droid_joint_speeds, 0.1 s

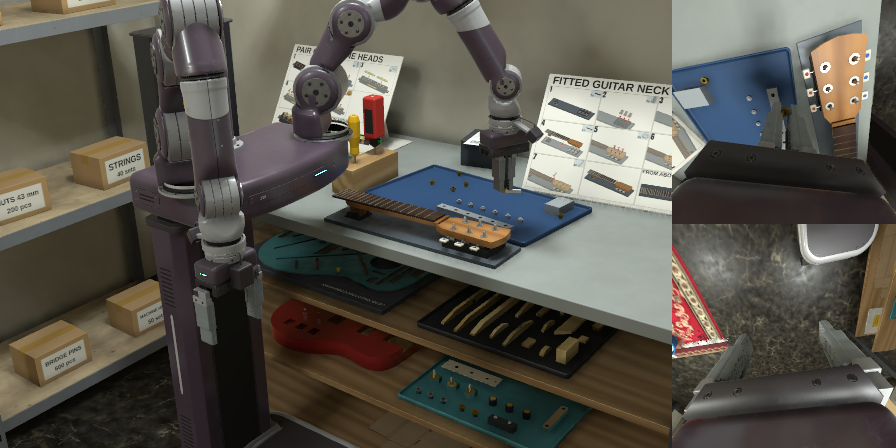R joints 32 22 25 122 0 10 -32, 301 -338 86, 0 0 -100, 0 100 0, 94. L joints 30 29 18 102 -1 31 123, 398 383 123, 0 1 -100, -47 -88 -1, 12. Torso joints 738. Base. Camera 1237 -1153 767, -60 70 -39, 77 64 -5

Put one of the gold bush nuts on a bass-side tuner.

[0.00, 0.00, 0.00, 0.00, 0.00, 0.00, 0.01, 0.00, -0.43, -0.25, 0.15, 0.35, -0.01, -0.21, 1.58, 0.92, 0.000, 0.000, 0.000, 0.00]
